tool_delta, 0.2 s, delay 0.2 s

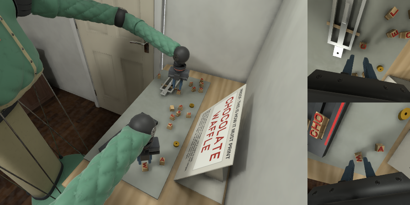R -33 637 352, 0 100 0, 99 0 13, 28. L 144 627 827, 0 100 0, 93 0 -36, 28. Base. Camera 709, 0 67 74, 100 -1 0

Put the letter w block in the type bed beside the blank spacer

R500500500 L533509511500500497500 B500500500
